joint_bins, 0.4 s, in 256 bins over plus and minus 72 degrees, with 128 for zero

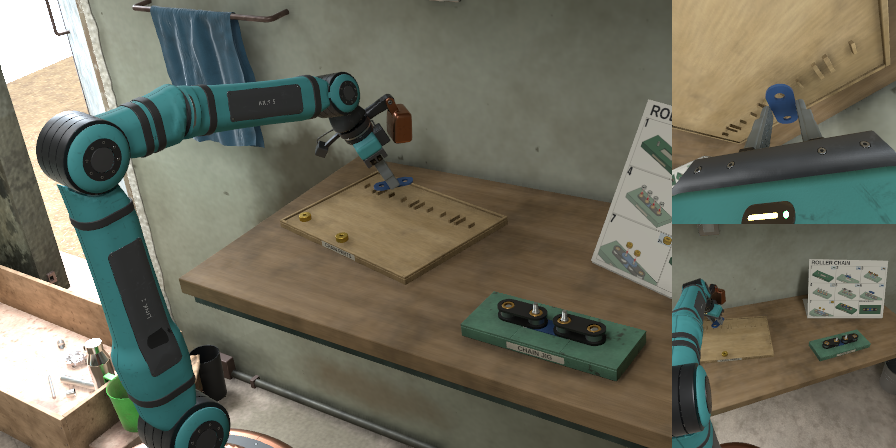R joints -6 -9 114 -15 55 39, 637 8 929, 37 -18 -91, 45 89 0, 33. Camera -495 -1451 1809, 49 74 -46, 78 -61 -14

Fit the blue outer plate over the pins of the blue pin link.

144 125 128 129 130 124 0
